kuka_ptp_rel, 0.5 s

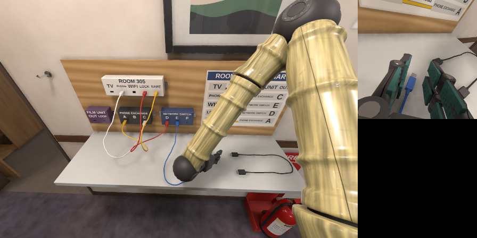R joints 129 16 35 143 68 97 165, 546 -230 57, 56 -69 -45, -75 -66 7, 32. Torso joints 559. Head -7 36. Camera 137 -11 572, 80 -10 -59, -13 -99 0

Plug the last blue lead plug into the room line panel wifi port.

PTP_REL {A1 -4.97, A2 -4.64, A3 -2.46, A4 -1.49, A5 -1.75, A6 4.76, A7 6.00}
